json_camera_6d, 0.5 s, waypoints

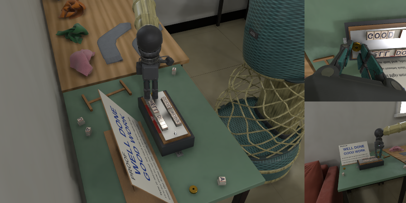R -4 -38 1082, 2 72 70, 0 70 -72, 25. Camera 822, -2 -71 -70
{"arm": {"position": [-0.004, -0.038, 1.082], "rotation": [1.000, -0.015, -0.017, -0.002, 0.695, -0.719], "gripper": 0.025}}

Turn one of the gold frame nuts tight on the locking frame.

{"arm": {"position": [0.001, -0.044, 1.090], "rotation": [0.574, 0.564, -0.593, -0.818, 0.416, -0.397], "gripper": 0.019}}
